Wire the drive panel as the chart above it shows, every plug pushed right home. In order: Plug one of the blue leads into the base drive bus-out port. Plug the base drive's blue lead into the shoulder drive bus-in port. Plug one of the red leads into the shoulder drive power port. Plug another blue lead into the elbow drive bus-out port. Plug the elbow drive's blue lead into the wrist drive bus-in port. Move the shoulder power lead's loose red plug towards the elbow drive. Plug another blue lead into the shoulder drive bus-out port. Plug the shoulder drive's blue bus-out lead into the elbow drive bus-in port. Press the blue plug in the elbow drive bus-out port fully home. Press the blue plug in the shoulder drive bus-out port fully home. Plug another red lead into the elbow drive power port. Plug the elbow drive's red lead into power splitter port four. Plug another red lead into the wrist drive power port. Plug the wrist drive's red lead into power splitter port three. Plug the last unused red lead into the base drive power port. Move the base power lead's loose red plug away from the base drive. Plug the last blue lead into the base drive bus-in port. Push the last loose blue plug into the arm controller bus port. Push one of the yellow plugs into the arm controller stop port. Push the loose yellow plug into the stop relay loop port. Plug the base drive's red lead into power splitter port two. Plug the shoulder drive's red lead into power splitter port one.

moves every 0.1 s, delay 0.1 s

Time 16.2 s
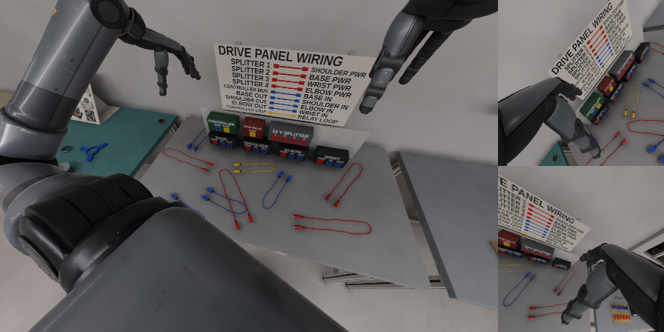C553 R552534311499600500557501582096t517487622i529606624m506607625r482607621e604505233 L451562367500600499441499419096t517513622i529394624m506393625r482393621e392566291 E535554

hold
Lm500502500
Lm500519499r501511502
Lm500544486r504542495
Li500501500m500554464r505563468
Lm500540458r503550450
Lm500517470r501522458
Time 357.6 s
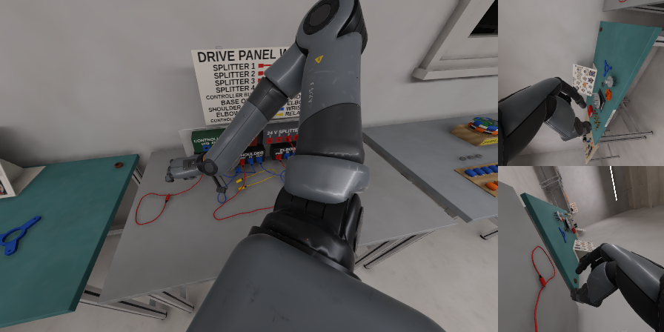C544 R436612345449577538415461464017t516523623i526569625m506544575r487540567e535512334 L351580194423563494522517404016t517476623i525431625m506456575r487460566e454543110 E438544

R478485461495477502500e526536515
R484482470499480501500
R489481480502484501500
R493479493506489500500
R497479506509494500500e532551504
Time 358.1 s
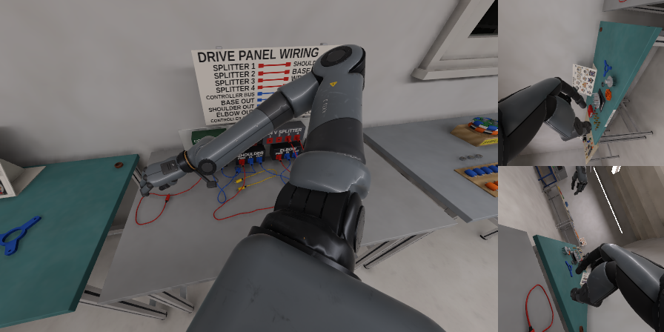C544 R427603328439577515433459438017t516523623i526569625m506544575r487540567e547529341 L351580194423563494522517404016t517476623i525431625m506456575r487460566e454543110 E438544

R501478518511500500500e532551499
R505478529513506500500e527546495
R508478537513511500500e523539493
R512479543513514500500e520537490
R516479546512517500500
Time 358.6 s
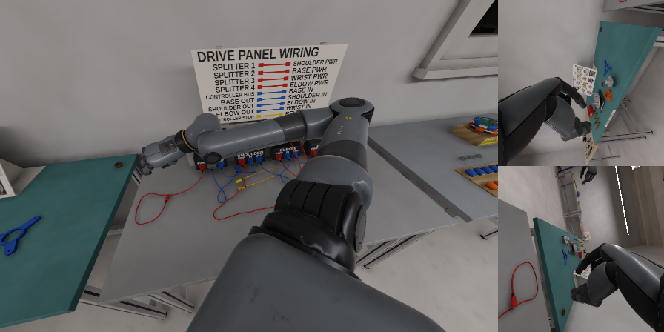C544 R429592343442573536427474437017t516523623i526569625m506544575r487540567e561553340 L351580194423563494522517404016t517476623i525431625m506456575r487460566e454543110 E438544

R520481545510518501500
R522483541508518501500
R521485535507516501500
R518488527505514501500
R513492519504510500500
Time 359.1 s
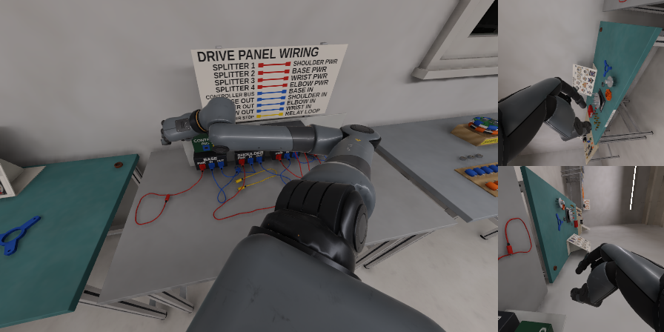C544 R441582366457565563411481459017t516523623i526569625m506544575r487540567e569567334 L351580194423563494522517404016t517476623i525431625m506456575r487460566e453543110 E438544

R508496510503505500500
R503498504501502500500
hold
hold
hold
B500500499
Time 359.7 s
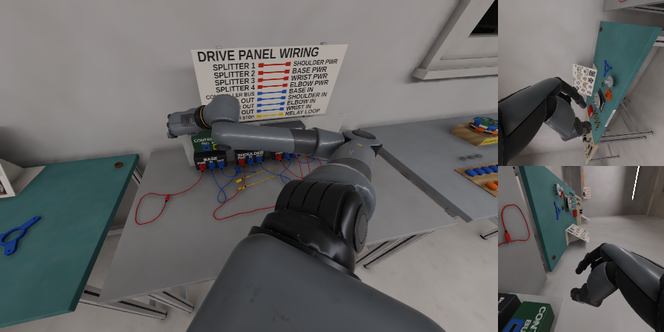C544 R444580370462563568408482465017t516523623i526569625m506544575r487540567e570570332 L351580194423563494522517404016t517476623i525431625m506456575r487460566e454543110 E438544

B499500494
B498500487
B498500479
L501499501 B497500472
R501500501 B496500466
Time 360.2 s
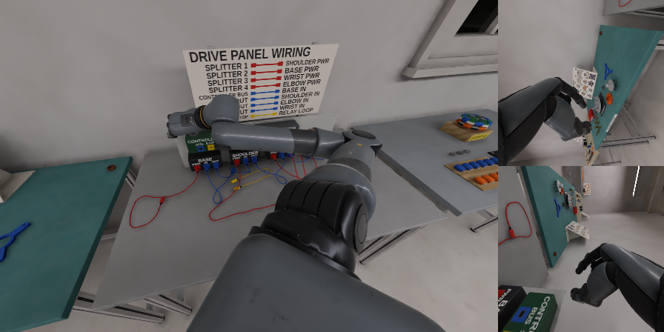C544 R444580370462563568408482465017t516523623i526569625m506544575r487540567e569570333 L351580194423563494522517404016t517476623i525431625m506456575r487460566e455543109 E438544

L500500501 B495500460
L500500501 B495500454
R501500500 B494500448
B493500443
R501500500 B492500438
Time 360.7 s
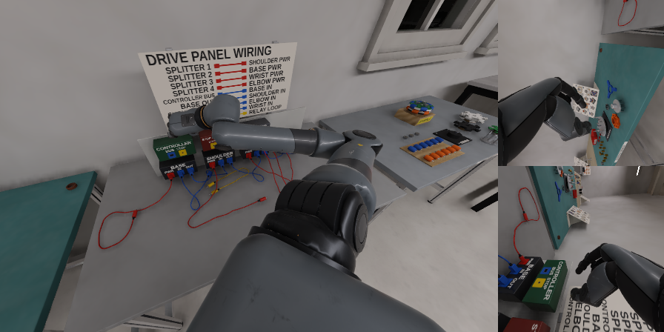C544 R444580370462563568408482465017t516523623i526569625m506544575r487540567e568570333 L351580195423563494522517404016t517476623i525431625m506456575r487460566e455543109 E438544

B492500433
B491501429
B491501425
L500500501 B491501422
R501500500 B490501419
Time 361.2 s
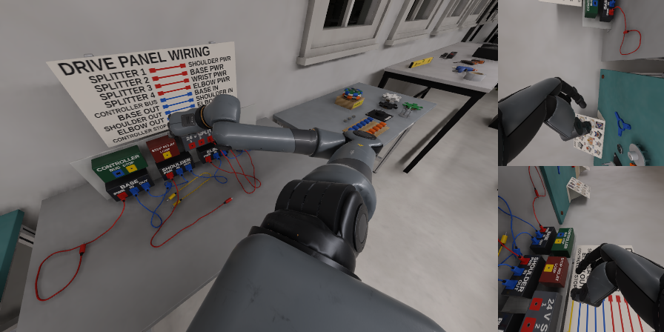C544 R444580370462563568408482465017t516523623i526569625m506544575r487540567e567570334 L351580195423563494522517404016t517476623i525431625m506456575r487460566e456543108 E438544

B490501416
B490501415
B490501414
R500500500500501500500 B489501413
B489501413
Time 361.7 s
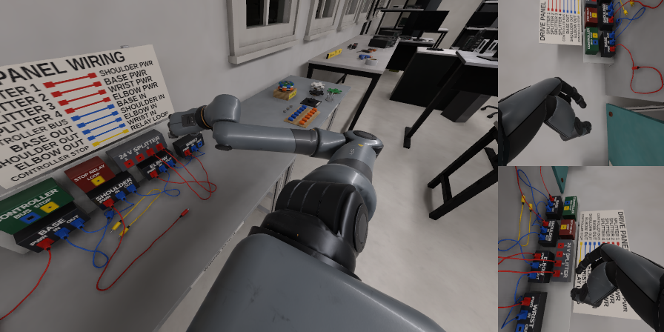C544 R445580370462563568408482465017t516523623i526569625m506544575r487540567e567570334 L351580195423563494522517404016t517476623i525431625m506456575r487460566e456542108 E438544

B490501414
B490501415
B490501417
B490501419
B491501422
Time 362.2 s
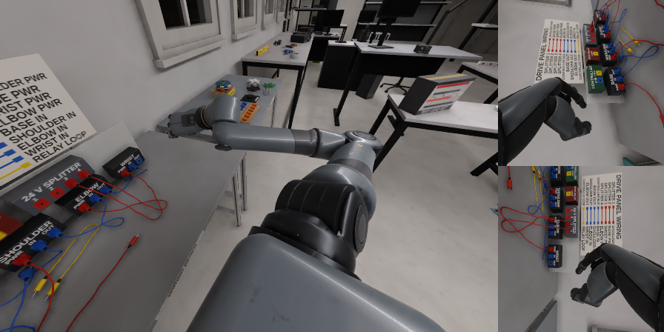C544 R445580370462563568408482466017t516523623i526569625m506544575r487540567e567570333 L351580195423563494522517404016t517476623i525431625m506456575r487460566e456542108 E438544

B491501426
B491501430
L500500499 B492501434
B493501438
R499500500 B493501444
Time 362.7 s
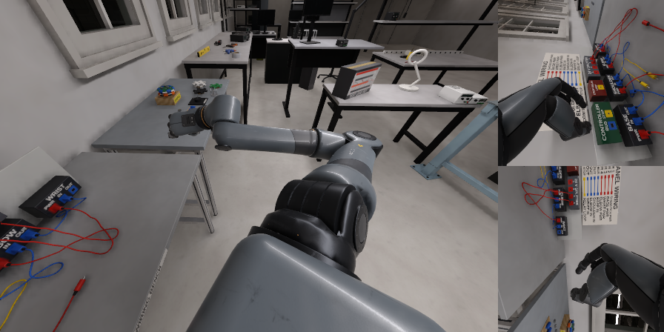C544 R445580370462563568408482466017t516523623i526569625m506544575r487540567e568570333 L351580195423563494522517404016t517476623i525431625m506456575r487460566e455543109 E438544

B494501450
R499499499 L500500499 B495501455
B495501461
B496500467
B497500474
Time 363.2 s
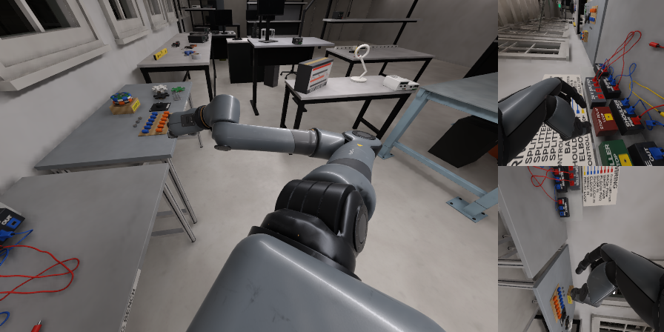C544 R444580370462563568408482466017t516523623i526569625m506544575r487540567e569570333 L351580195423563494522517404016t517476623i525431625m506456575r487460566e454542109 E438544

L500500499 B498500480
R499500500 B498500486
R498500500500499500500 L500500499
R499500499
hold
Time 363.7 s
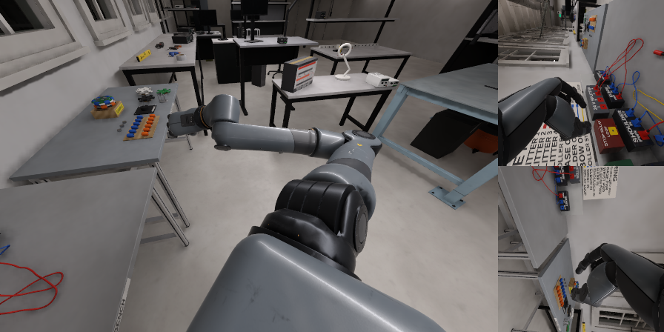C544 R444580370462563568408482465017t516523623i526569625m506544575r487540567e570570332 L351580194423563494522517404016t517476623i525431625m506456575r487460566e453543110 E438544

hold
hold
hold
hold
E508500
E528500
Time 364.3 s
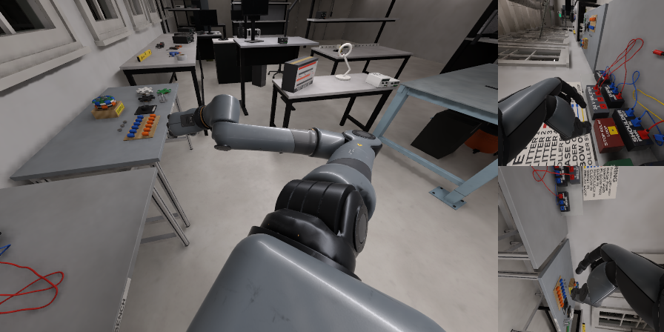C544 R444580370462563568408482465017t516523623i526569625m506544575r487540567e570570332 L351580195423563494522517404016t517476623i525431625m506456575r487460566e453543110 E438544

E557500
E589500
E617500
E639500
E655500
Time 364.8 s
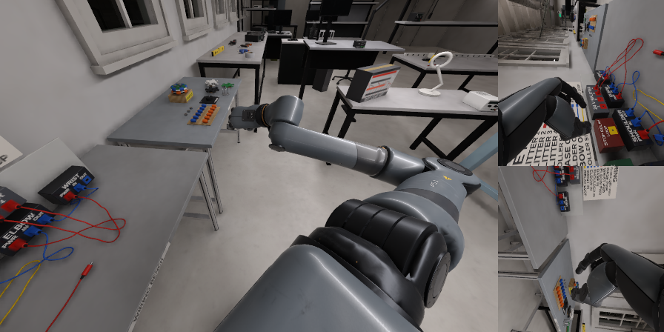C544 R504580381491563577402482503017t516523623i526569625m506544575r487540567e606570297 L350580255426563525483517403016t517476623i525431625m506456575r487460566e412543138 E461544

E662500
E662500
E652500
E635500
E610500
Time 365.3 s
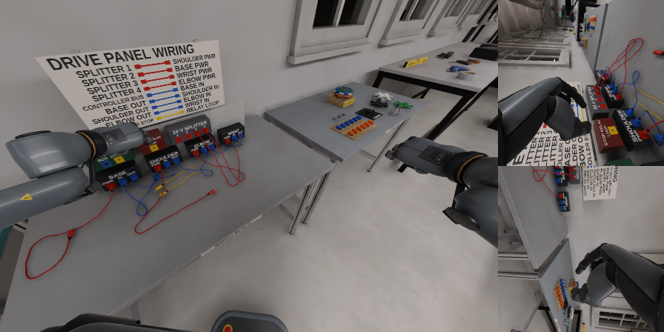C544 R619580326552563558438482576017t516523623i526569625m506544575r487540567e623570195 L423580359470563571416517449016t517476623i525431625m506456575r487460566e375543235 E510544

E580500
E547500
hold
hold
hold
